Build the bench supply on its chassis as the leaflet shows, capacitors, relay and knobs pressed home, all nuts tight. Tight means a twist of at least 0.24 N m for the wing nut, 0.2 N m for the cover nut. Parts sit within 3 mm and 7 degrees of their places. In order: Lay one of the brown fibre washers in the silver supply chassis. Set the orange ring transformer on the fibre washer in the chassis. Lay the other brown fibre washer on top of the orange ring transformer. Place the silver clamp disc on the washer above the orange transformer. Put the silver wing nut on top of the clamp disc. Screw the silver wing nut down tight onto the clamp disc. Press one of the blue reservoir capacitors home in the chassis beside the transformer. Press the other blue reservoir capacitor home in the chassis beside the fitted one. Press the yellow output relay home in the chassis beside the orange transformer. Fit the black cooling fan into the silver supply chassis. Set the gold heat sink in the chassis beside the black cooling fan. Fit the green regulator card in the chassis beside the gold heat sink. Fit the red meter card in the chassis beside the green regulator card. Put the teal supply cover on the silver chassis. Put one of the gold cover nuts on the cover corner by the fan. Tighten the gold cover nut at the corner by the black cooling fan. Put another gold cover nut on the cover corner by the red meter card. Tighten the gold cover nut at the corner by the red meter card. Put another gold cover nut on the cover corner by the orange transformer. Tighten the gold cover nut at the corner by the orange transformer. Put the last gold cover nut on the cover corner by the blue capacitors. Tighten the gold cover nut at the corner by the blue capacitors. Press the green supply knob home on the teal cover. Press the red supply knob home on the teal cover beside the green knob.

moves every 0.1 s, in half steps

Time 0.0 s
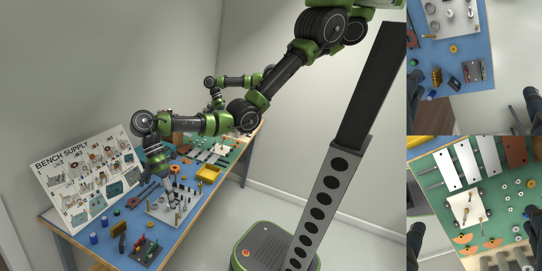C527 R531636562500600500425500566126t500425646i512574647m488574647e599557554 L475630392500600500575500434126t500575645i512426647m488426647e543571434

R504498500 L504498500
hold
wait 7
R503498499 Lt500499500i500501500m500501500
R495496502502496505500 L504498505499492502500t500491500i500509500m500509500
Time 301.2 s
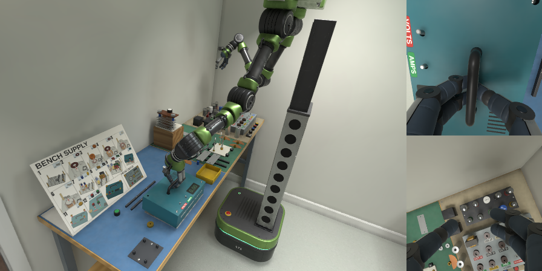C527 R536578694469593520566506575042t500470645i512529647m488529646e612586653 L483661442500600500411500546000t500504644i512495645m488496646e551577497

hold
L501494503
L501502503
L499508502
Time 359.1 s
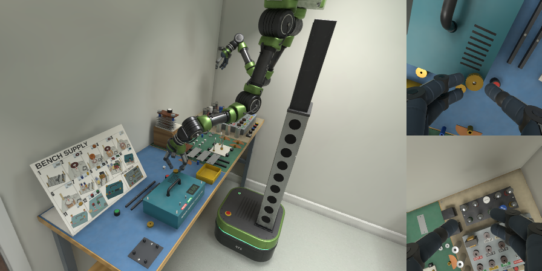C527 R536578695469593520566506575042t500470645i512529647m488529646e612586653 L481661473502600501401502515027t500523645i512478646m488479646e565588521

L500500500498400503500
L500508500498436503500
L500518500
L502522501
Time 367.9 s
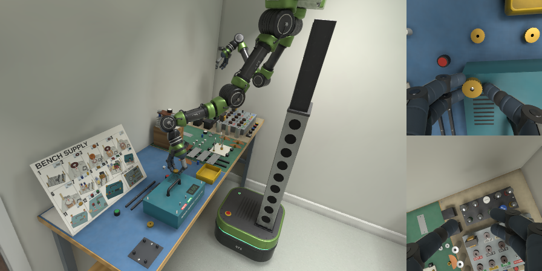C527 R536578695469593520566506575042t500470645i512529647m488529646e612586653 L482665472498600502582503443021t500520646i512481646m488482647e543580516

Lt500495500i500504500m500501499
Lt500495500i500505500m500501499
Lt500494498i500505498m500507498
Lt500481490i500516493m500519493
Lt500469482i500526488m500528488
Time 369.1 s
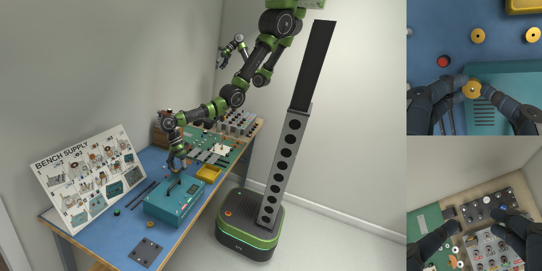C527 R536578694469593520566506575042t500470645i512529647m488529646e612586653 L482666472497600502582504443013t500515644i512485646m488485646e543580516

L502498501500518500500
L502498501500532500500
L502498501500542500500
L502498501500550500500
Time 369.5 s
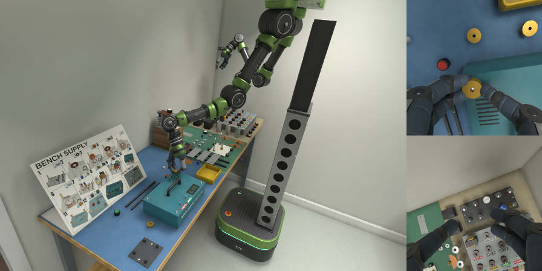C527 R536578694469593520566506575042t500470645i512529647m488529646e612586653 L482666472497600503575504434013t500515644i512485646m488485646e545581517

L502498501500552500500
L502498501499546502500
L502498501499538502500
hold
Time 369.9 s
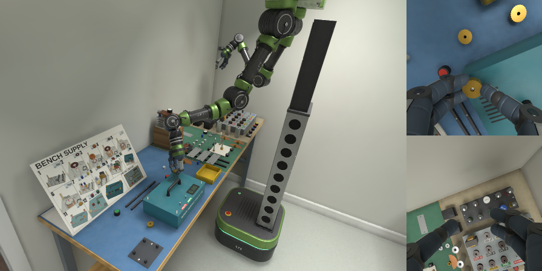C527 R536578694469593520566506575042t500470645i512529647m488529646e612586653 L482666472498600503554504416013t500515644i512485646m488486646e549583519

L503498502498514499500
hold
hold
hold
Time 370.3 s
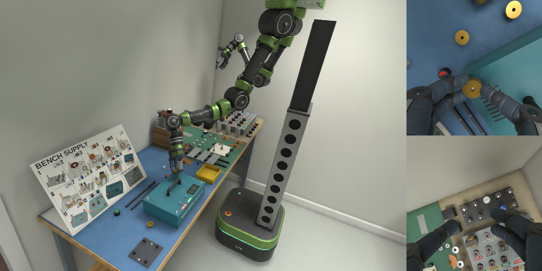C527 R536578694469593520566506575042t500470645i512529647m488529646e612586653 L482666472498600503549503413013t500515644i512485646m488486646e549583520

L503498502500506500500
L503498502500514500500
L503498502500524500500
L502498501500532500500
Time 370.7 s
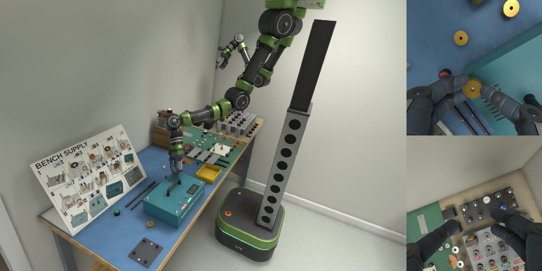C527 R536578694469593520566506575042t500470645i512529647m488529646e612586653 L482666472498600503544504410013t500515644i512485646m488486646e550584520

L503498502500532500500
L503498502500528500500
hold
hold
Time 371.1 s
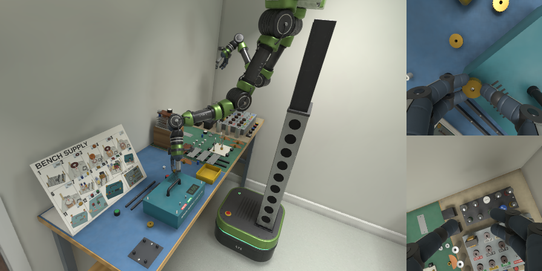C527 R536578694469593520566506575042t500470645i512529647m488529646e612586653 L482666472499600504530504405013t500515644i512485646m488486646e553585521

hold
hold
L504498500500508500500
L504498500500516500500
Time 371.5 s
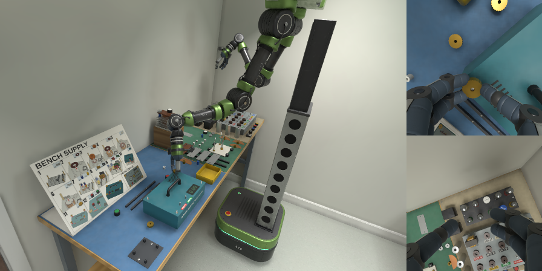C527 R536578694469593520566506575042t500470645i512529647m488529646e612586653 L482666472499600504529504404013t500515644i512485646m488486646e553585521

L504498500500526500500
L503498502500532500500t500469482i500526487m500527487
L503498502500532500500
L504498500499528502500
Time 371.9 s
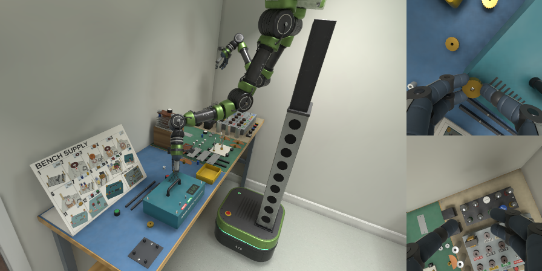C527 R536578694469593520566506575042t500470645i512529647m488529646e612586653 L481666472500600504514504401013t500515644i512485646m488486646e555586522

hold
L504498500498510499500
L504498500498506499500
hold
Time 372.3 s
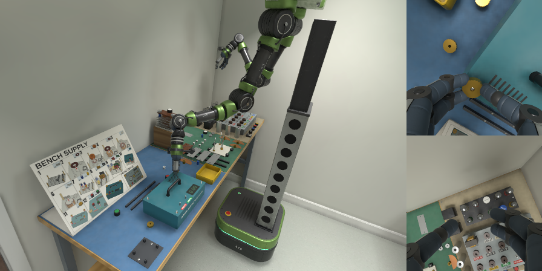C527 R536578695469593520566506575042t500470645i512529647m488529646e612586653 L481666472500600504507504400012t500515644i512485646m488486646e556586523

hold
hold
L504498500500508500500
L504498500500514500500
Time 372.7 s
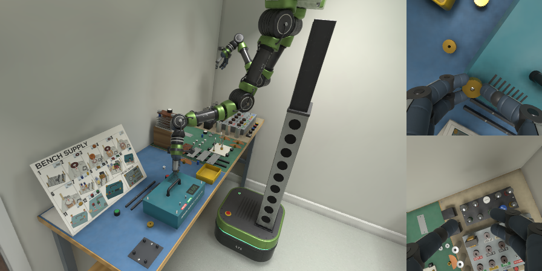C527 R536578694469593520566506575042t500470645i512529647m488529646e612586653 L481666472500600503504503400012t500515644i512485646m488486646e556586523

L504498500500524500500
L504498500500532500500
L504498500500532500500
L504498500500528500500
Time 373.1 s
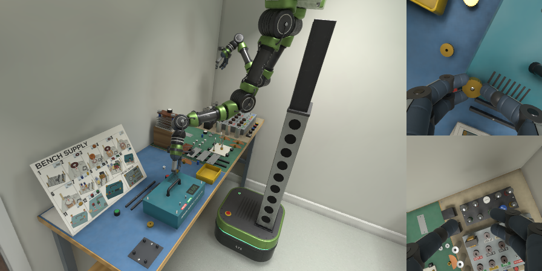C527 R536578694469593520566506575042t500470645i512529647m488529646e612586653 L481666472500600504490504401012t500515644i512485646m488486646e558587523

L504498500500520500500
hold
hold
Li500527486m500526487
hold
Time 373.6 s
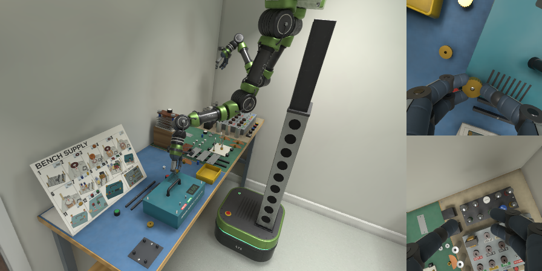C527 R536578695469593520566506575042t500470645i512529647m488529646e612586653 L481666472500600504484504401012t500515644i512485646m488487646e559587524

hold
L504498500500508500500
L504498500500514500500
L504498500500526500500
L504498500498532499500
